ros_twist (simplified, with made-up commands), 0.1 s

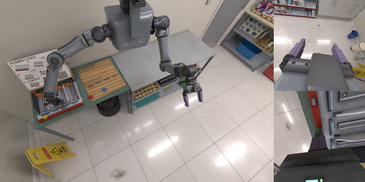R 204 -749 936, -1 0 -100, -99 -15 0, 5. L 675 219 1366, 78 0 -62, 0 -100 0, 94. Base. Camera 853 -270 2075, -46 20 -87, 33 94 4

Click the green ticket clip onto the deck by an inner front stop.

right_twist: {linear: {x: -0.004, y: 0.003, z: -0.026}, angular: {x: 0.04, y: -0.03, z: 0.00}}
right_gripper: {position: 0.000}
left_twist: {linear: {x: 0.000, y: 0.000, z: 0.000}, angular: {x: 0.00, y: 0.00, z: 0.00}}
left_gripper: {position: 0.094}
cmd_vel: {linear: {x: 0.000, y: 0.000}, angular: {z: 0.00}}
